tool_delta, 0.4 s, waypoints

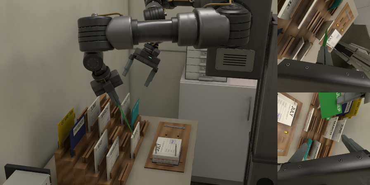R -11 523 1421, -45 84 -29, -77 -53 -35, 110. L -84 561 1260, 37 91 19, 89 -41 20, 1. Base. Camera 830, 0 38 92, 100 0 0

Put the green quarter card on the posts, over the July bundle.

R526529505486508483500 L547498486478511475499 B500500500
